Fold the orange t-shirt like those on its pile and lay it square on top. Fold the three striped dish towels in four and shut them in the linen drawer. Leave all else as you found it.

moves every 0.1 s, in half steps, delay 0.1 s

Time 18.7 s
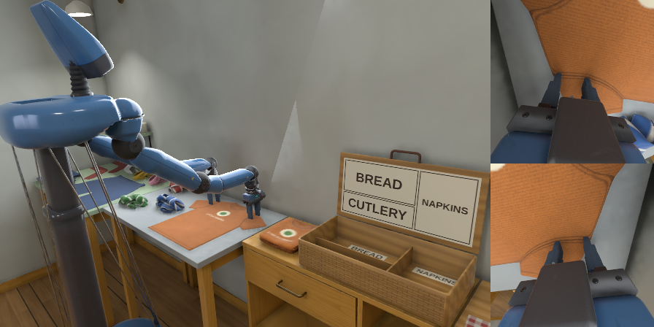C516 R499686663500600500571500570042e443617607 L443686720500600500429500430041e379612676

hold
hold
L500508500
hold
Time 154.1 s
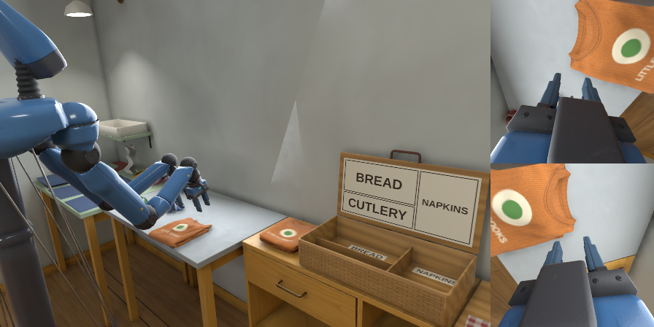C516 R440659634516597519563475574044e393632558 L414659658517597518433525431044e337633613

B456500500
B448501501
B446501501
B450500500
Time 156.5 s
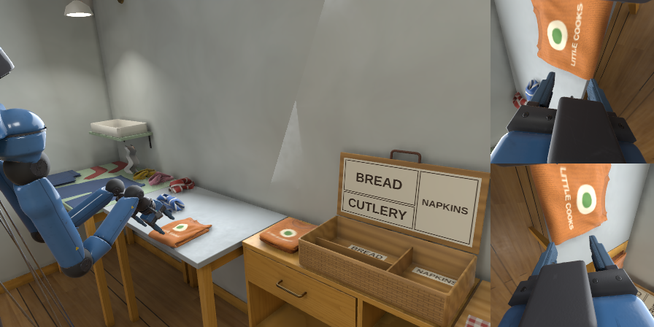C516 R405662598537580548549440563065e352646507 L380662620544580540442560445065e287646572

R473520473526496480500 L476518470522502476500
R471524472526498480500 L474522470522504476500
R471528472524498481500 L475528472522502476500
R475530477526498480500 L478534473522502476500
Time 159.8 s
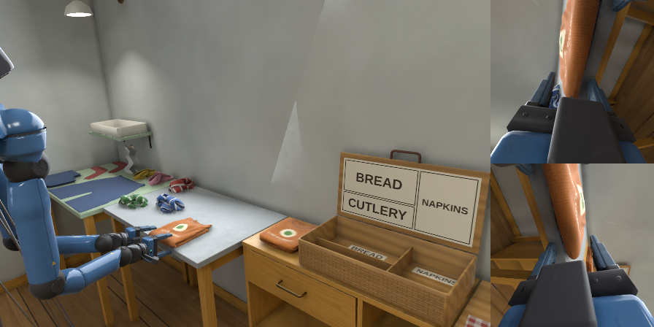C516 R405682598561521576513402516067e340648482 L383682621575521563484598487065e264649564

hold
R501494502 L500496500
R501490502 L500490500
R501484502 L500486500
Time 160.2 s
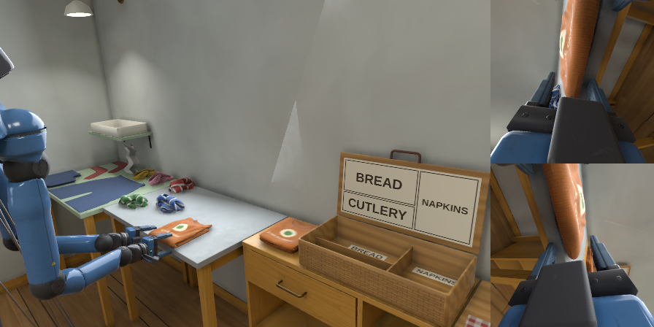C516 R405682598561521576513402516068e340648482 L383681621575521563484598487065e264649564

R501480502 L499482498
R501478502 L500482500
R502478504 L503482501
R505480506502498499500 L504484504
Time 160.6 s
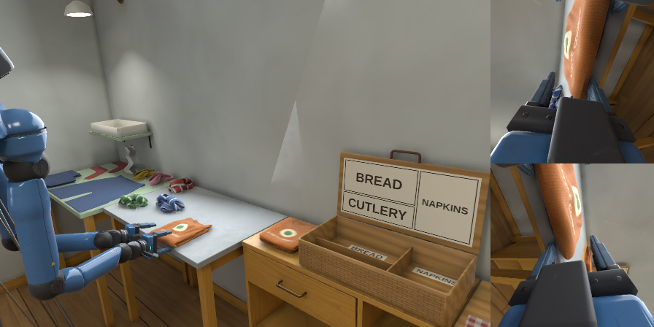C516 R405678599561521576513402516068e340648482 L383678621575521563484598487065e263649564

R510484506 L508488507
R512488512501498497500 L509492509500498500500
R518490518501496497497 L510498511500496500500
R524490522 L510502511
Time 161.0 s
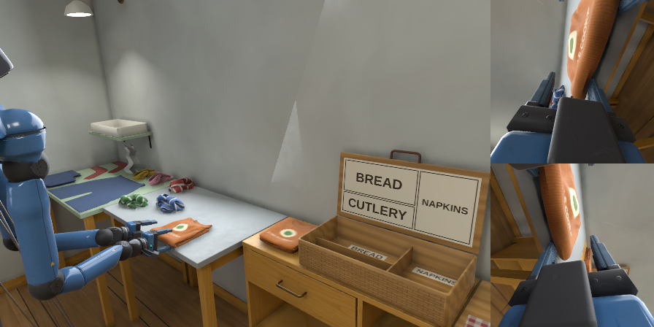C516 R406677599559524577515403519068e340648482 L385676622574521564484598487065e266649564

R529488526504496496500 L511502513500498500500
R529488528 L511504513
R532488529 L510506511498498501500
R532486529
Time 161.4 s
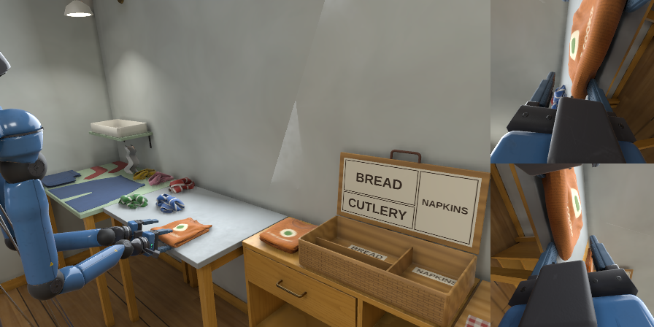C516 R406678599558526577516403520066e340648483 L386675623574520564485598487065e267649565

hold
hold
hold
R533486530 L506506508
L507508510
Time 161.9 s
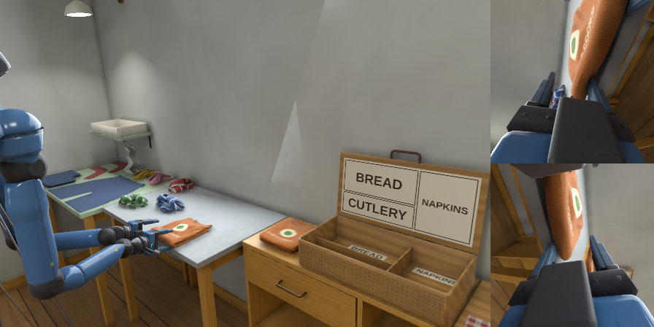C516 R406678599558527577517404521066e340648483 L386675623573520565485598486065e268649565

L510510511
L511512513
hold
hold
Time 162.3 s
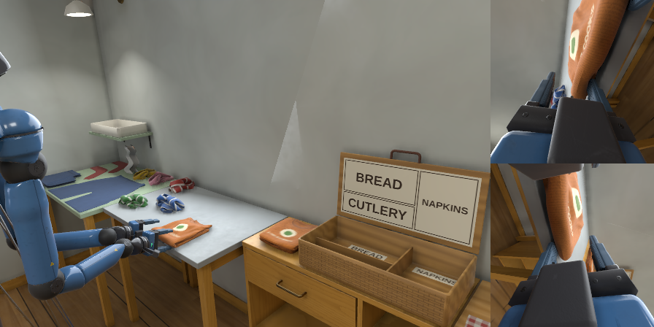C516 R406678599559527576517404521066e340648483 L387676624573520565485598486065e269649565

R533486530 L505506506
hold
R528488524
R516494514
R507496505
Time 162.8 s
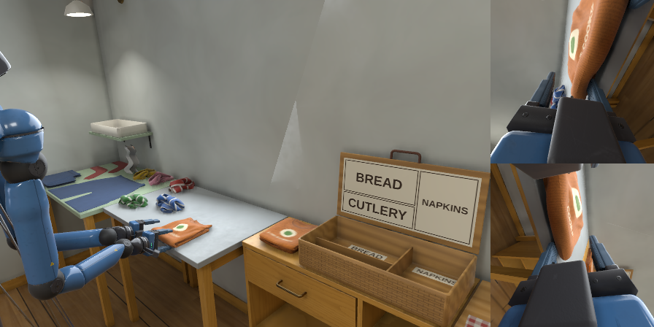C516 R406678599559526577515403520065e340648483 L387676625573521565485598486065e269649565

R503498501505500497500
R500496500500500500500
R500492500
R500490500
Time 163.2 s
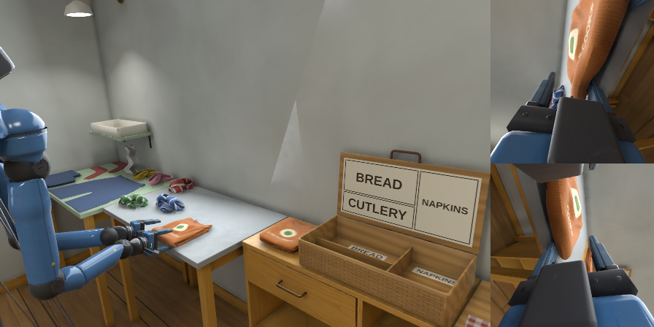C516 R406677599559525577515403520065e340648482 L387676625573521565485598486064e269649565

R500490500
R502492499
hold
hold
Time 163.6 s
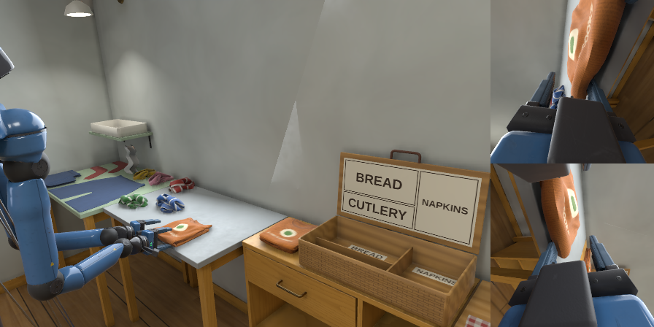C516 R406675599559524577515403520065e340648481 L387676625573521565485598486064e269649565

hold
hold
L499502498500500500488
hold
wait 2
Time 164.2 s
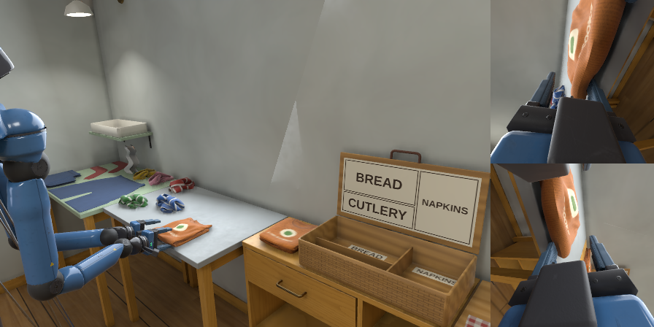C516 R406675599559524577515403519065e340648481 L387676625573520565485598487064e269649565

hold
hold
L500498500500500500487
hold
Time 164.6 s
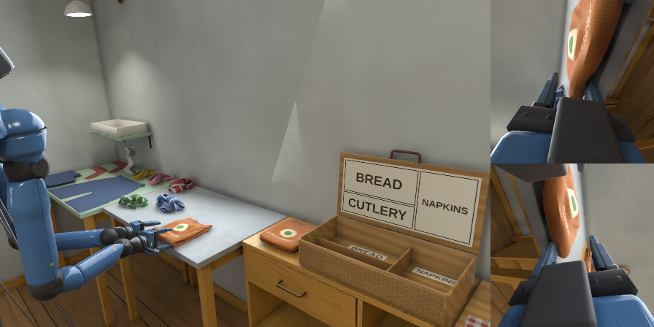C516 R406675599559524577515403520065e340648481 L387677625573521565485598486045e269649565

L500498500500500500487
L500502500
L500508500500500500490
R503500505 L499508498500500500490
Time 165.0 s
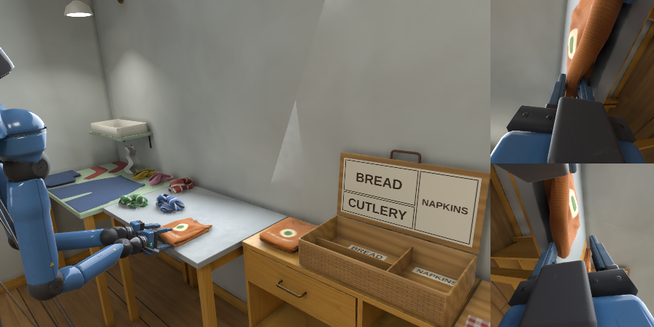C516 R406675599559524577515403520065e340648481 L387677625573521565484598486019e269649565

R507500510 L499508498500500500492
R511500513 L497510499500500500492
R511500513 L497510499500500500492
R511500513 L497510499
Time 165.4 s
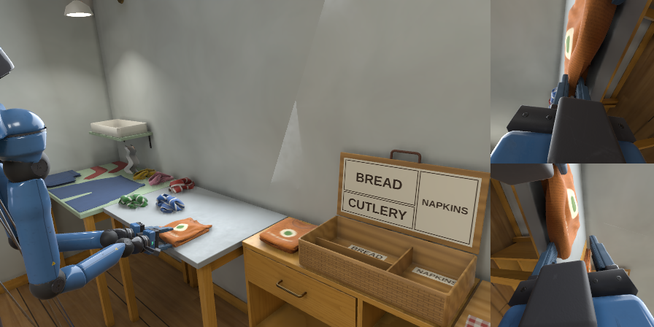C516 R407675601559524577514403519065e341648484 L387679625573521565485598486016e269649565

R510500511 L499508498500500500493
R510498511 L499508498500500500495
R510498511 L500508500
R506500508 L500506500
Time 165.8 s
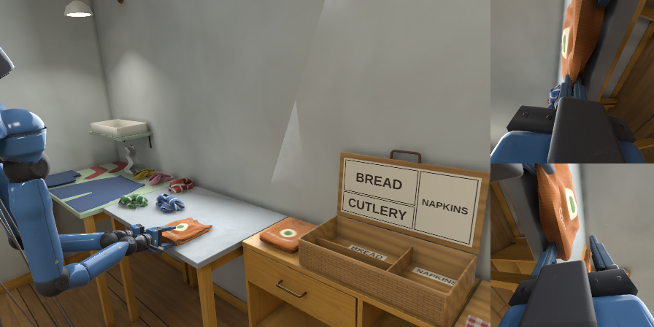C516 R410675604559524577514403519065e342649487 L386681625573521565484598486007e269649565

hold
hold
hold
hold
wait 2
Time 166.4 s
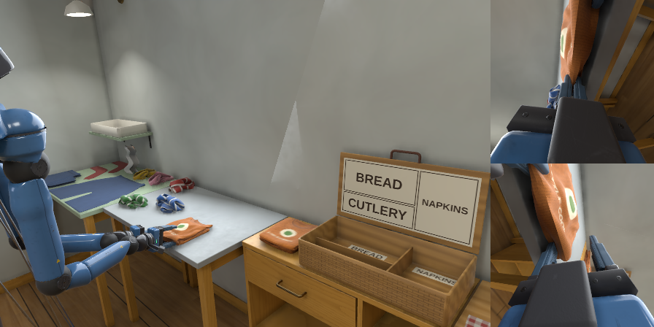C516 R410676604559524577515403520065e342649487 L386682625573521565485598486007e269649565

hold
L498498496
L496496496
L496496496
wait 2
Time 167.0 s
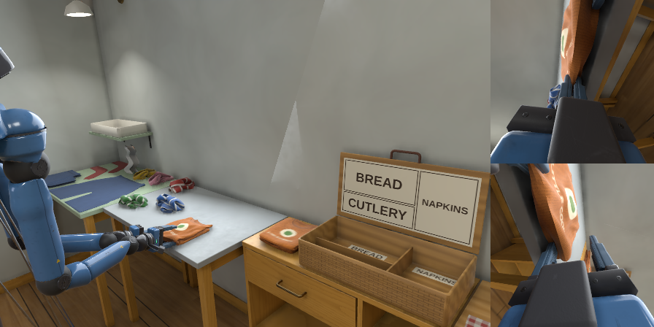C516 R410676604559524577515403520065e342649487 L386681624573521565484598486007e268649565

R500500500500500500488
hold
hold
hold
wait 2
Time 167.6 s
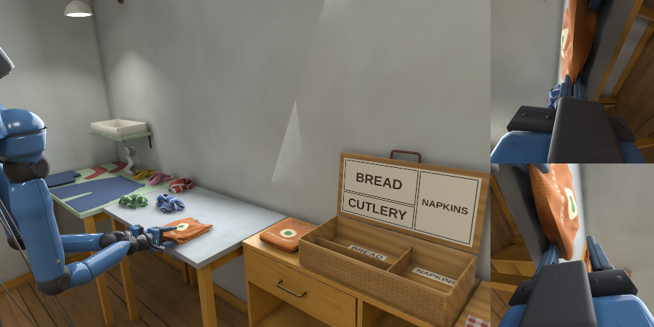C516 R410676604559524577515403520053e342649487 L386681624573521565484598486007e268649565

R500498500500500500487
hold
R500500500500500500487
R500504500
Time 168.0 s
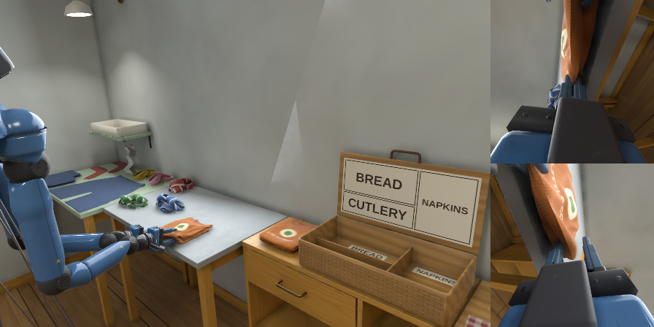C516 R410675604559524577515403520033e342649487 L386681624573521565485598486007e268649565

R499506498500500500490
R499508498500500500490
R499510498500500500492
R500508500500500500492
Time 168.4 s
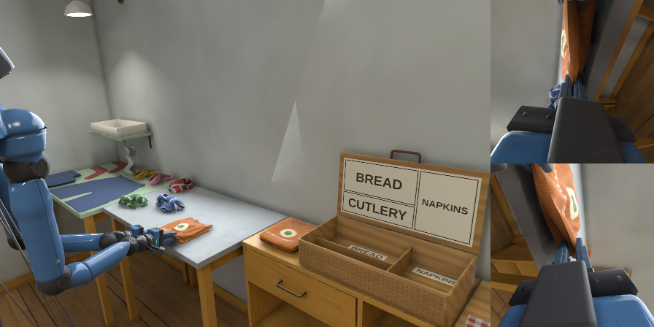C516 R410677604559524577515403520017e342649487 L386681624573521565485598486007e268649565

R500508500500500500492
R498510501500500500493
R497510499
R499508498
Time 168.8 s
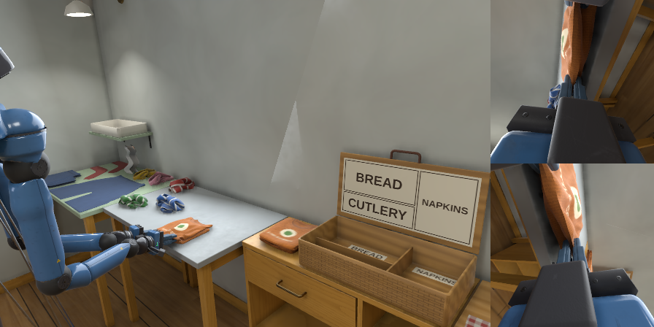C516 R410679604559524577515403520009e342649488 L386681624573521565484598486007e268649565

R499510498
hold
hold
R499494498499502503500 L497494499499500503500
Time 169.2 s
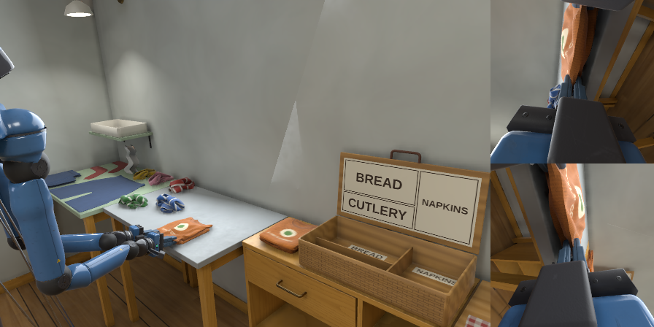C516 R410681604559524577515403520008e342649488 L386681624573521565484598486007e268649565

R497488495497502504500 L496488497496500504500
R495482494495502503500 L496480497494500505500
R492478493494502505500 L496478496493500508500
R491478491494502505500 L496476496494500510500
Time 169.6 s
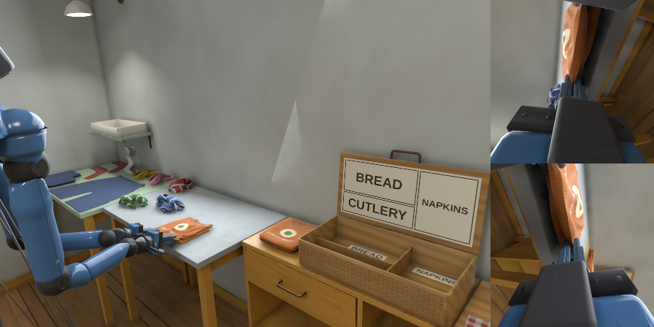C516 R409678603559528575517404522008e342649486 L385678623573525564481597483007e267649565

R491478491494502505500 L496476496493502508500
R492478493492502506500 L496476496493502508500
R492478493492502506500 L496476496493502508500
R493484495496502504500 L498482496493502508500
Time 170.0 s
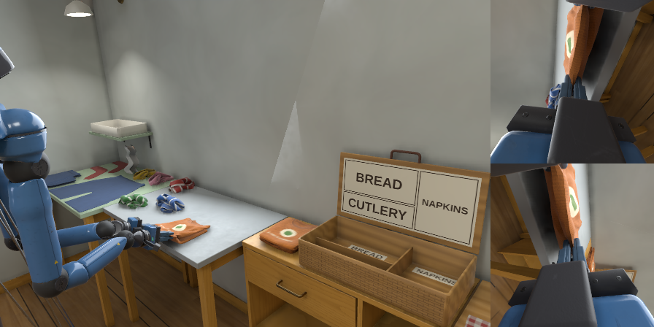C516 R407673601559535573522406527008e341648485 L384673622571534562475594478007e265649564

R496488496496502502500 L499488498
L499492498
L499498498498500501500
hold
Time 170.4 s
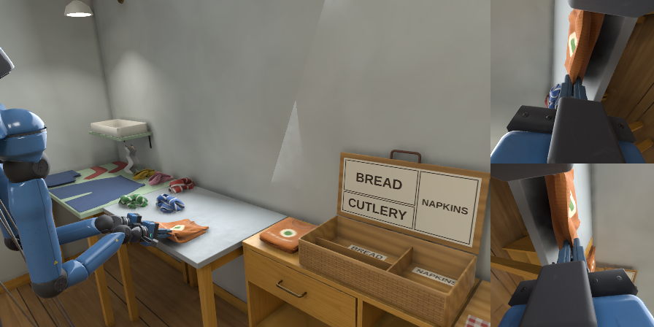C516 R406671600559537571524407529008e341648484 L384671622571537560472593476007e265649564

hold
hold
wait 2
R500486500497500504500 L501486502497500504500
R500470500496500504500 L501470502496500504500
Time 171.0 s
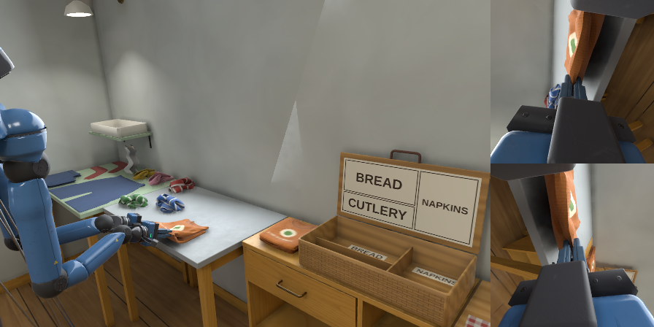C516 R406671600559538571524407529008e341648484 L384670622570538560471592475007e265649564

R501456502494502505500 L501456502495500507500
R504448503492502506500 L502448504494500510500
R504442504490502507500 L504444504491500509500
R504444504491502509500 L506444504491498509500
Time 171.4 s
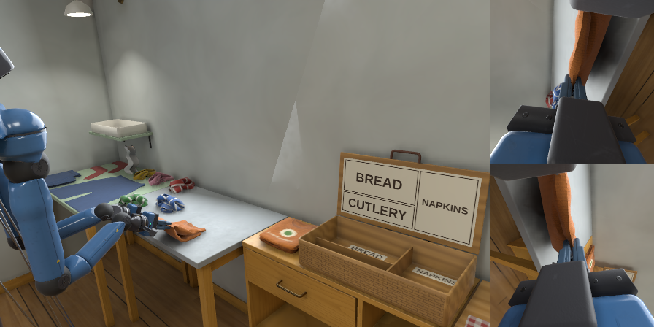C516 R407659601558545568529411535008e343649489 L384658623568546558465589470007e270649566

R504444504491504509500 L506444504492500511500
R506444504490504507500 L507442505492500511500
R505442506490502507500 L505442506493498508500
R507442505491502509500 L505444506493498508500
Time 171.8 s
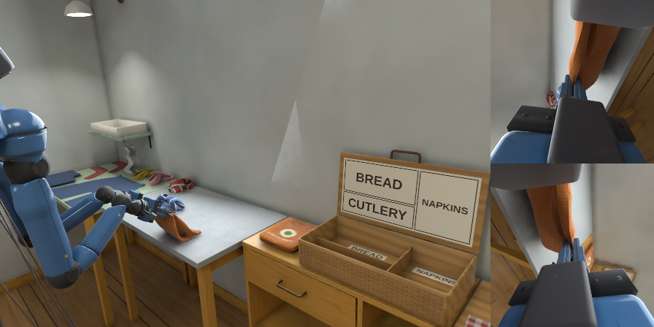C516 R408646602556553563535415540008e347648498 L386646624564553555460585465007e279648569

R508444507491500509500 L506444508491500509500
R509444509491500509500 L509444509491500509500
R509444509492502506500 L510444511494498510500
R510444511492502506500 L510444511494498510500
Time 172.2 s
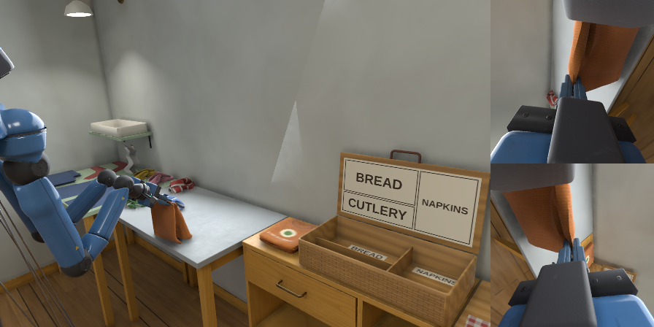C516 R409635603553560560540420545008e351646507 L387635625561560552455580461007e288646572

R512444510493500508500 L512444510491500509500
R512444512493500508500 L512446512491500509500
R512446512490502507500 L512446512493498508500
R512448512490502507500 L511446513493498508500
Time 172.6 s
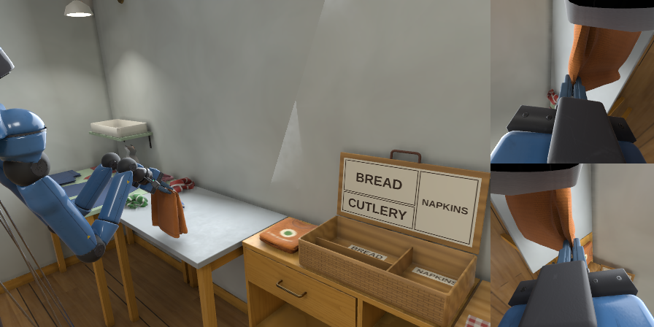C516 R412623606550566556545425549008e358641520 L390623628556567549450574456007e302640578

R512458510494500505500 L510458511495500507500
R508470507496500504500 L506472508496500504500
L501486502
R500496500 L499494498
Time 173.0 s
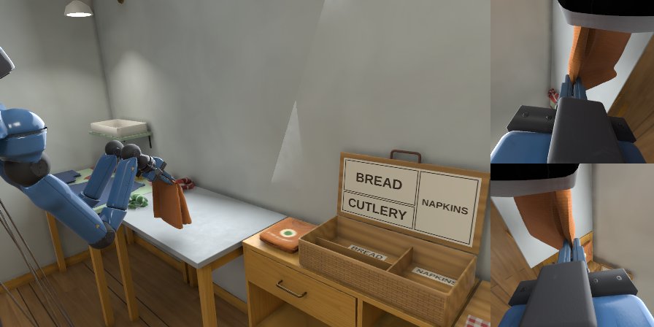C516 R414615608548571552548430552008e364635532 L392615630553571547447571453007e313634583

R499498498
hold
hold
hold
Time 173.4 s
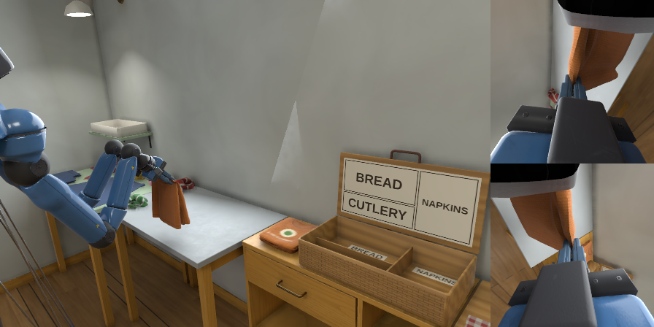C516 R414615608548571552548429552008e364635532 L392614630553571547447571453007e313634583

hold
hold
hold
hold
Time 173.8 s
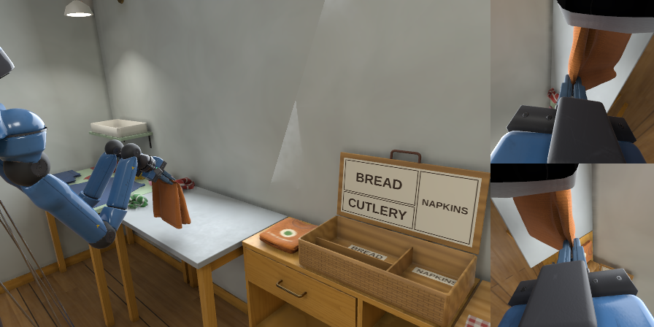C516 R414615608548571552548429552008e364635532 L392614630553571547447571453007e313634583

hold
hold
hold
hold
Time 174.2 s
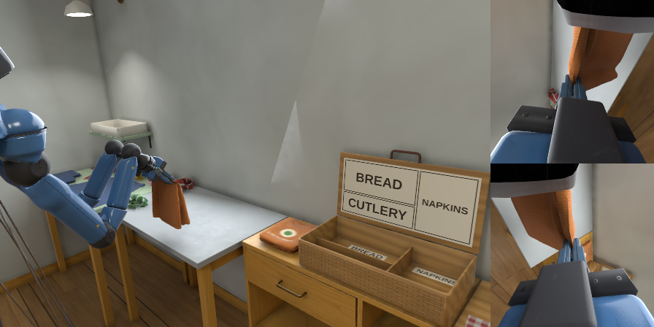C516 R414615608548571552548429552008e364635532 L392614630553571547447571453007e312634583

hold
hold
hold
hold
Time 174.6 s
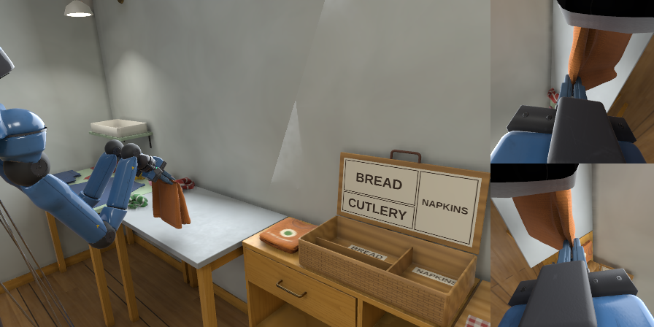C516 R414615608548571552548429552008e364635532 L392614630553571547447571453007e312634583

hold
hold
hold
hold
hold
